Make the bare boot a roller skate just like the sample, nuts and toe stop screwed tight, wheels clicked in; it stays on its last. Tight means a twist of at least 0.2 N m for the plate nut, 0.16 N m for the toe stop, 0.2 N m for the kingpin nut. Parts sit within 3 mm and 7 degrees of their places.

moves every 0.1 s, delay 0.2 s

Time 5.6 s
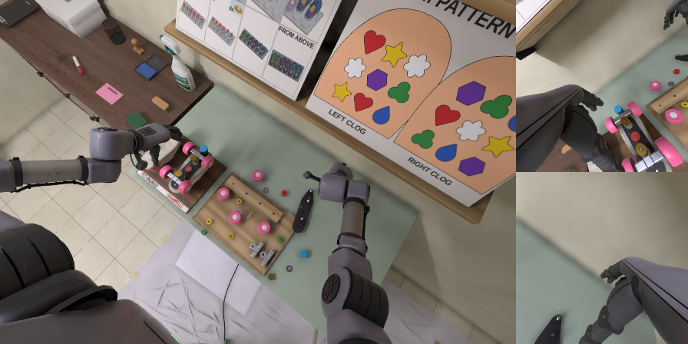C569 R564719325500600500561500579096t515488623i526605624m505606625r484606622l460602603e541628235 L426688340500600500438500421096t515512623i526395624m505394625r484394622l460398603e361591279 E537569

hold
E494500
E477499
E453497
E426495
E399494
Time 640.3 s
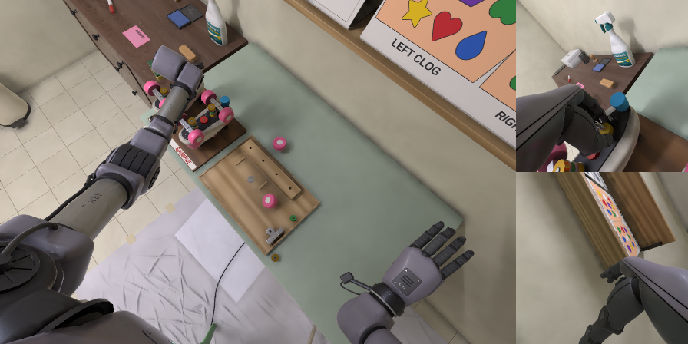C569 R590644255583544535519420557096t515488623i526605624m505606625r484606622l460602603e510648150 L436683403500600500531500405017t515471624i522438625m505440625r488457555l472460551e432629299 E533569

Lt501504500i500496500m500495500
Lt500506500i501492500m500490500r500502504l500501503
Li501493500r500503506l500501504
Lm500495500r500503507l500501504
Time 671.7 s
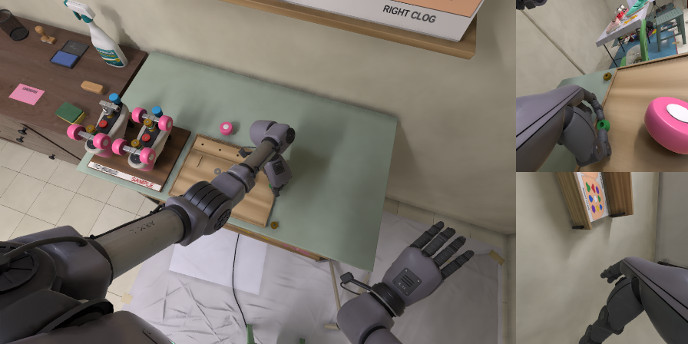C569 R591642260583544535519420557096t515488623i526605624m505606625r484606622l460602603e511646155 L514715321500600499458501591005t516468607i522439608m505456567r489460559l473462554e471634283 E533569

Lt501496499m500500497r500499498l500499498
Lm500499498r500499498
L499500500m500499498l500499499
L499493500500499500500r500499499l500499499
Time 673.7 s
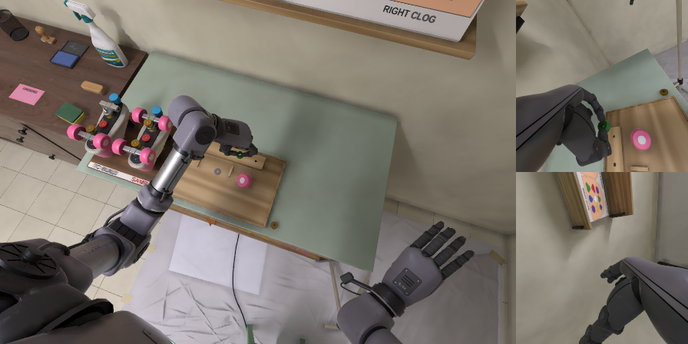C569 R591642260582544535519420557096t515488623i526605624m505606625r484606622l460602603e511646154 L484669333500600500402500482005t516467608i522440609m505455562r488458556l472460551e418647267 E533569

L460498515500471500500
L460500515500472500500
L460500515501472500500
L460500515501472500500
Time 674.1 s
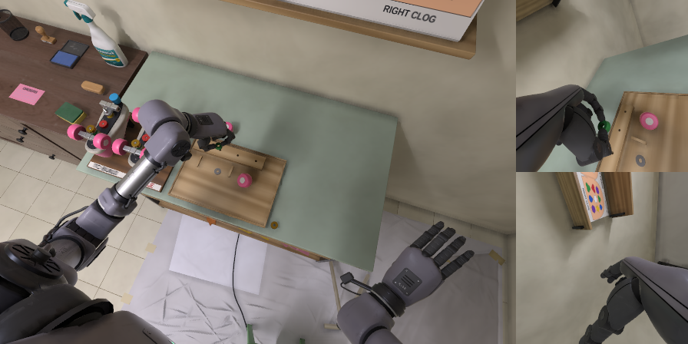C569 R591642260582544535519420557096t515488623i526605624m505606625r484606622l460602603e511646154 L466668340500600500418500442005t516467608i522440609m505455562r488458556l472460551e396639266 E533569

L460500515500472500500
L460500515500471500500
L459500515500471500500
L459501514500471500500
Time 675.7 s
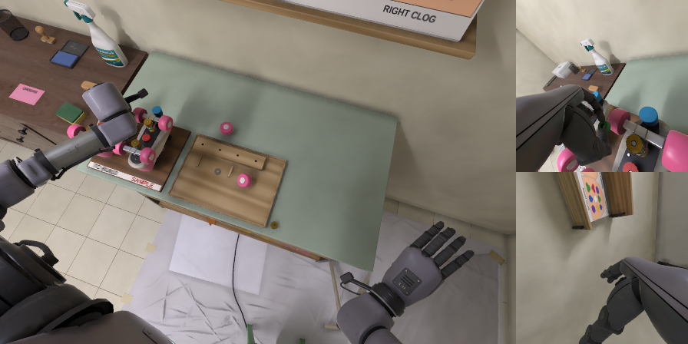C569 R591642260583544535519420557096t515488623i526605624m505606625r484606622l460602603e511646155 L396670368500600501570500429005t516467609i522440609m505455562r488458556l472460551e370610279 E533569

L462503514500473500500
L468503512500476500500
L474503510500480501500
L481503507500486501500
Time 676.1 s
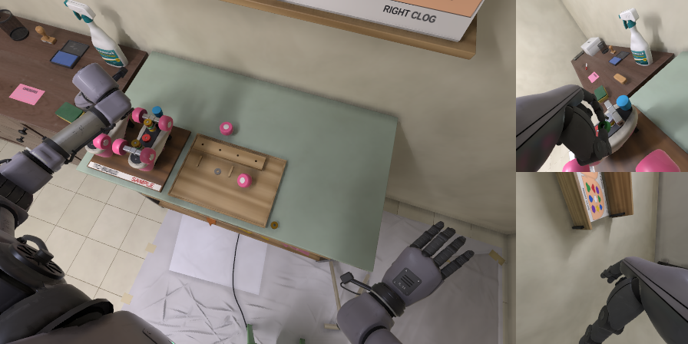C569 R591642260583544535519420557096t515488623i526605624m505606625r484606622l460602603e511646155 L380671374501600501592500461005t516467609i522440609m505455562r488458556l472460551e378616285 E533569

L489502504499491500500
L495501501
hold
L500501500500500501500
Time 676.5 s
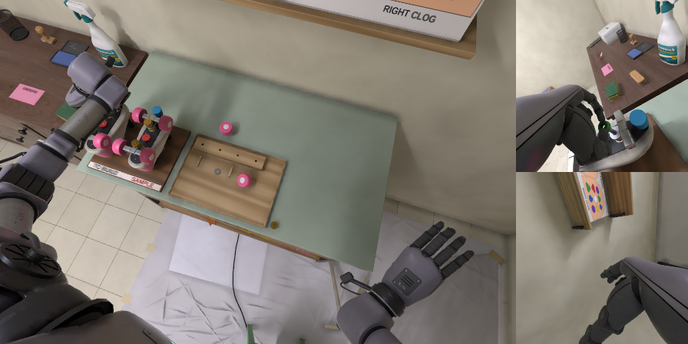C569 R591642260583544535519420557096t515488623i526605624m505606625r484606622l460602603e511646155 L374672377500600500597500476005t516467609i522440609m505455562r488458556l472460551e383618289 E533569

hold
hold
hold
L500503500
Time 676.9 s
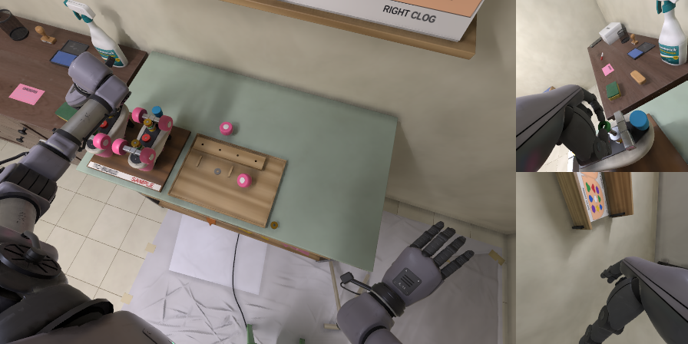C569 R591642260583544535519420557096t515488623i526605624m505606625r484606622l460602603e511646155 L373672377500600500597500476005t516467609i522440609m505455562r488458556l472460551e384618289 E533569

L500505500
L500506500
L500505500
L500505500501500499500
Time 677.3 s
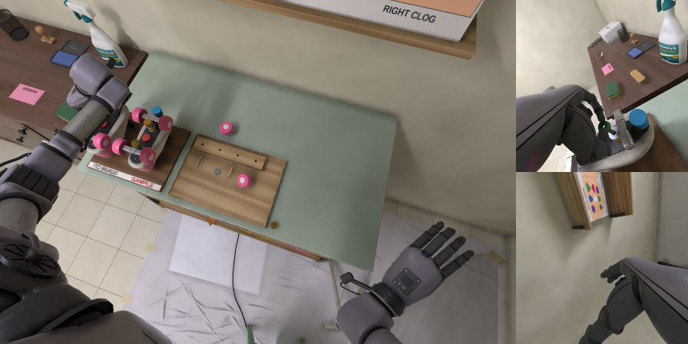C569 R591642260583544535519420557096t515488623i526605624m505606625r484606622l460602603e511646155 L373674376500600500597500476005t516467609i522440609m505455562r488458556l472460551e385620288 E533569

L500505500
L500505500
L500499500
hold
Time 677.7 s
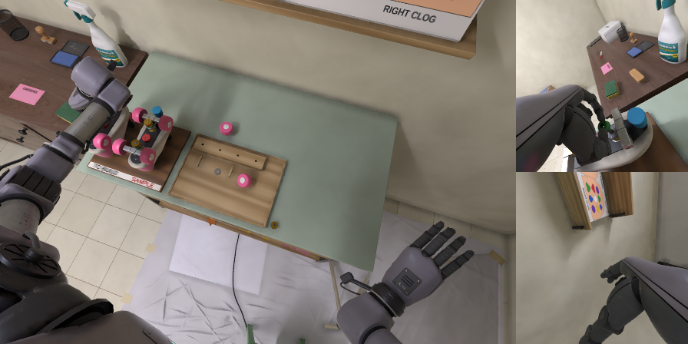C569 R591642260583544535519420557096t515488623i526605624m505606625r484606622l460602603e511646155 L373675377500600501597500476005t516468608i522441609m505455562r488458556l472460551e385620288 E533569

L500500500
hold
hold
hold
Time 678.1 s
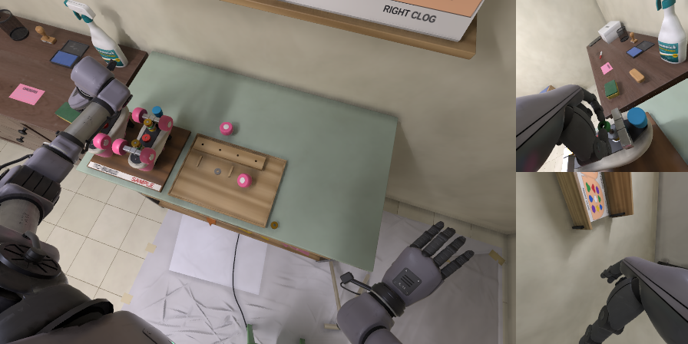C569 R591642260583544535519420557096t515488623i526605624m505606625r484606622l460602603e511646155 L374675377501600501597500476005t516467609i522440609m505455562r488458556l472460551e385620288 E533569

hold
L500503500
L500505500
L500500500
hold
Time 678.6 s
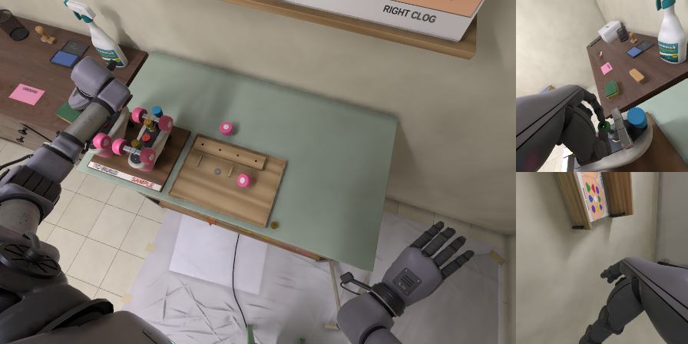C569 R591642260583544535519420557096t515488623i526605624m505606625r484606622l460602603e511646155 L373675377500600501597500476005t516467608i522441608m505455562r488458556l472460551e385620288 E533569

hold
hold
hold
hold
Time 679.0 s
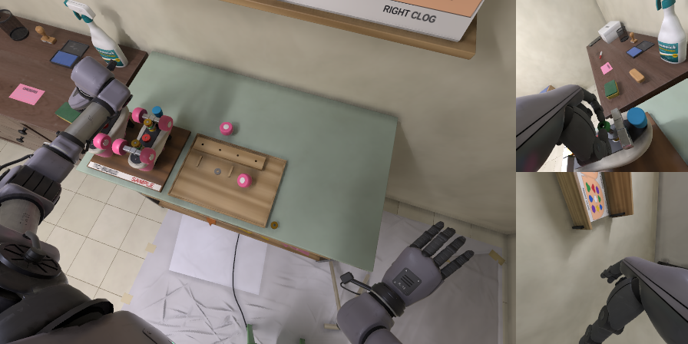C569 R591642260583544535519420557096t515488623i526605624m505606625r484606622l460602603e511646155 L373675377501600501597500476005t516467608i522441609m505455562r488458556l472460551e385620288 E533569

hold
L501502499
L501504499
L501505500
L500500500
hold
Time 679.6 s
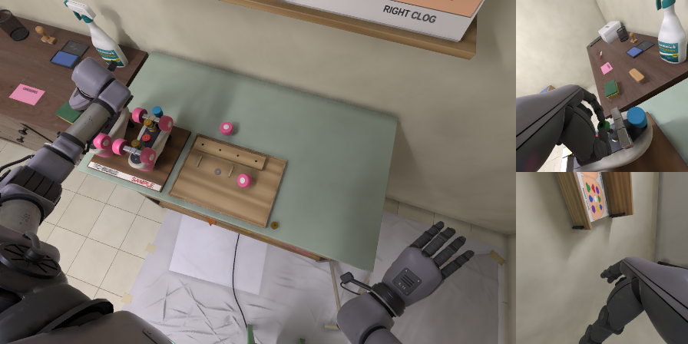C569 R591642260583544535519420557096t515488623i526605624m505606625r484606622l460602603e511646155 L374676377500600501597500476005t516467608i522441608m505455562r488458556l472460551e385620288 E533569

hold
hold
hold
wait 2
L501498500
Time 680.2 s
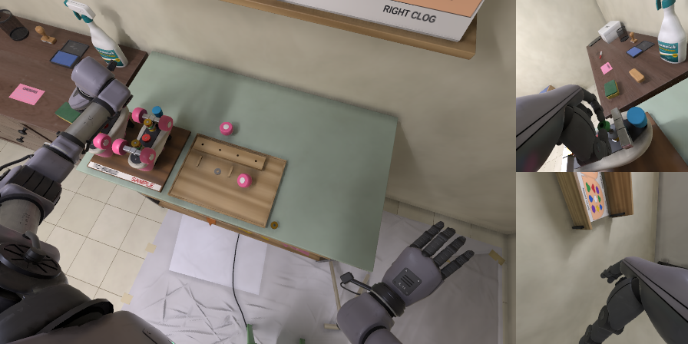C569 R591642260583544535519420557096t515488623i526605624m505606625r484606622l460602603e511646155 L373675377501600501597500476005t516467609i522441608m505455562r488458556l472460551e385620288 E533569

L501496500
L500494500
L499494500t501494497i499504499
L500497500499501500500
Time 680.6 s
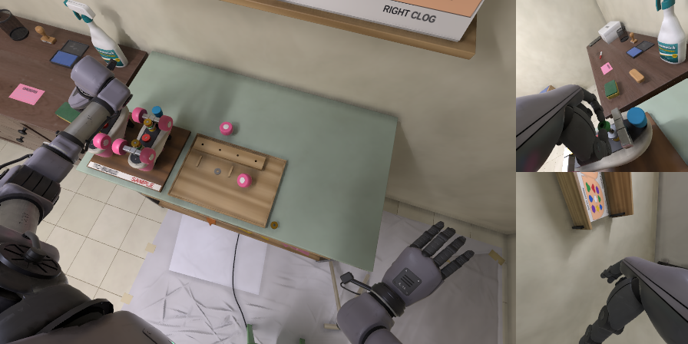C569 R591642260583544535519420557096t515488623i526605624m505606625r484606622l460602603e511646155 L374674377501600501597500476005t516468609i522441608m505455562r488458556l472460551e384619288 E533569

hold
L500500499500500500500
hold
hold
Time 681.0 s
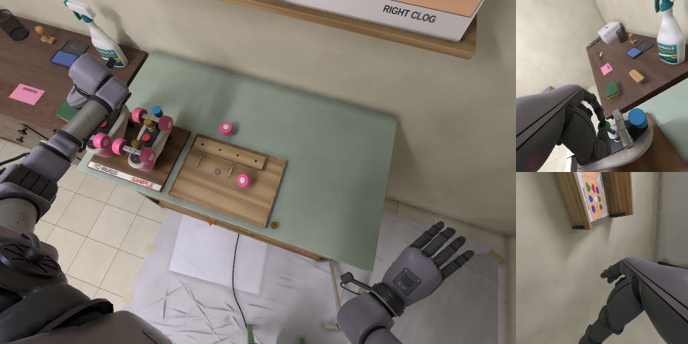C569 R591642260583544535519420557096t515488623i526605624m505606625r484606622l460602603e511646155 L374673376501600500597500475005t516467608i522440609m505455562r488458556l472460551e384619288 E533569

L500501501
L500503501
L500505500499499500500
L500505500
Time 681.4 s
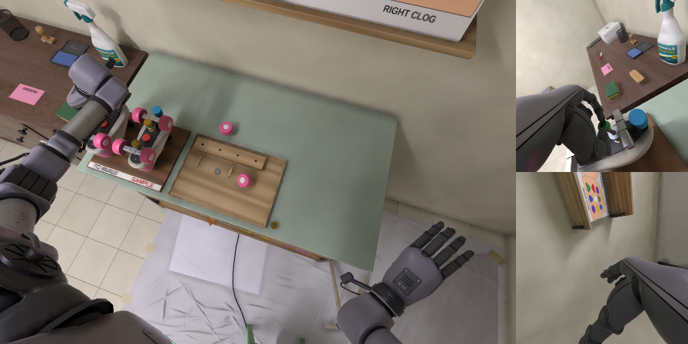C569 R591642260583544535519420557096t515488623i526605624m505606625r484606622l460602603e511646155 L374674377500600500597500475005t516467608i522440609m505455562r488458556l472460551e384619288 E533569

L500505501
L500505500
L500506500
L500500499
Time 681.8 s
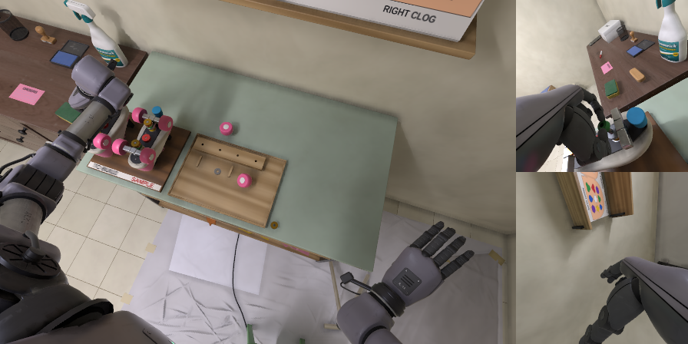C569 R591642260583544535519420557096t515488623i526605624m505606625r484606622l460602603e511646155 L373675377500600500597500476005t516467608i522440609m505455562r488458556l472460551e386620289 E533569

L500498499
hold
hold
Lt502496499i500506497
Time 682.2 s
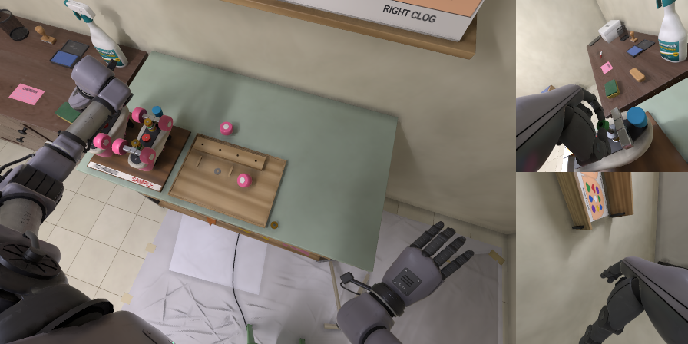C569 R591642260583544535519420557096t515488623i526605624m505606625r484606622l460602603e511646155 L373675377500600500597500476004t516467608i522440610m505455562r488458556l472460551e386620289 E533569

hold
L500501500
L500504500
L500505500
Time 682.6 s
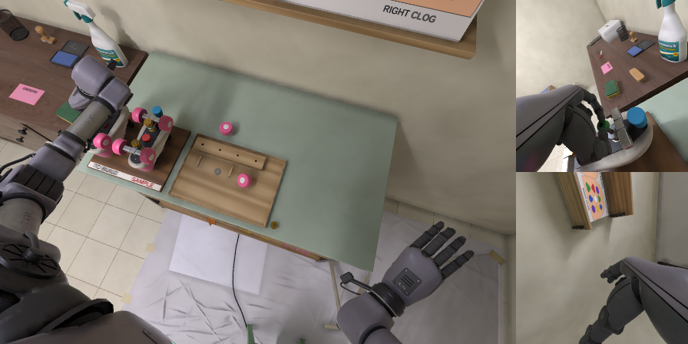C569 R591642260583544535519420557096t515488623i526605624m505606625r484606622l460602603e511646155 L373675377500600500597500476005t516467608i522440609m505455562r488458556l472460551e386620289 E533569

L501506499
L500500499
hold
hold
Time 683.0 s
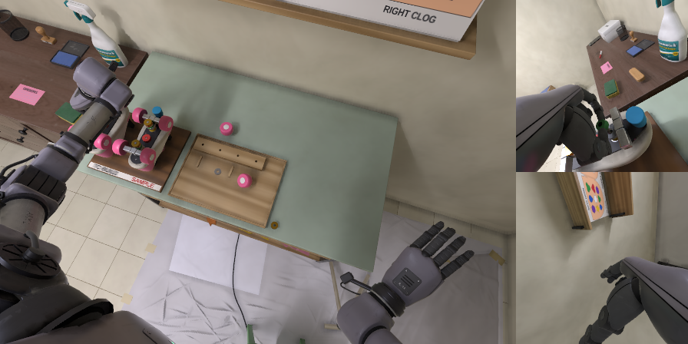C569 R591642260583544535519420557096t515488623i526605624m505606625r484606622l460602603e511646155 L373676377500600500597500476004t516467608i522441609m505455562r488458556l472460551e386621289 E533569

L501500500
hold
hold
L500502500
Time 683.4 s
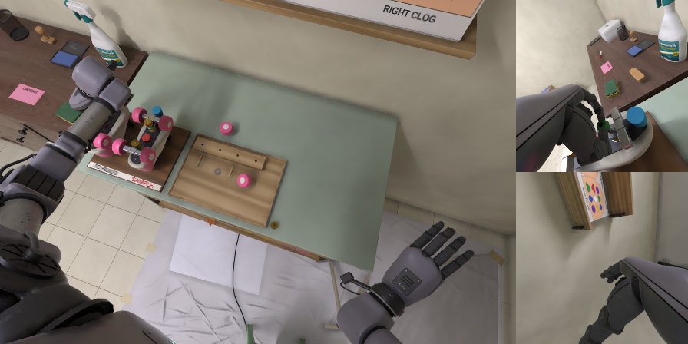C569 R591642260583544535519420557096t515488623i526605624m505606625r484606622l460602603e511646155 L373676377500600500597499476005t517467608i522441609m505455562r488458556l472460551e386621289 E533569

L500504500
L500505499
L500500500
hold
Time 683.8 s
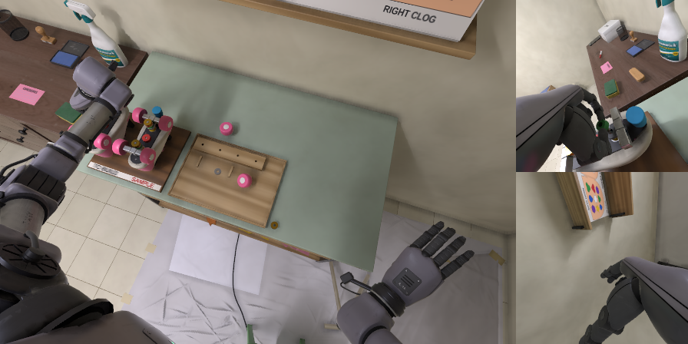C569 R591642260583544535519420557096t515488623i526605624m505606625r484606622l460602603e511646155 L373676377500600500597500476004t516467608i522441609m505455562r488458556l472460551e387621289 E533569

hold
hold
hold
hold
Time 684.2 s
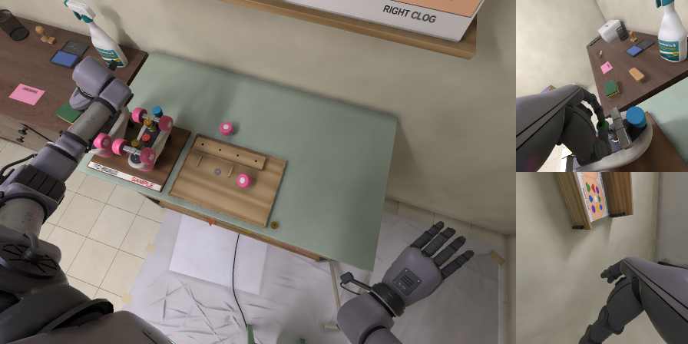C569 R591642260583544535519420557096t515488623i526605624m505606625r484606622l460602603e511646155 L373676377500600500597499476005t516467608i522441609m505455562r488458556l472460551e386621289 E533569

L500497499
L501494499
L500493500
L500494500
L500496500
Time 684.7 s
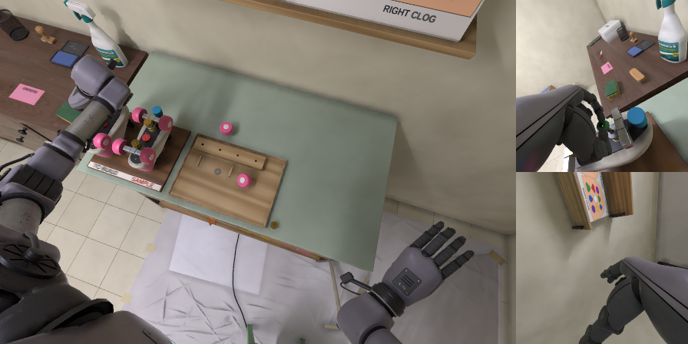C569 R591642260583544535519420557096t515488623i526605624m505606625r484606622l460602603e511646155 L374674377500600500597499476005t517467608i522441609m505455562r488458556l472460551e385620289 E533569

hold
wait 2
L500501500
L500503501501500501500
L500505502
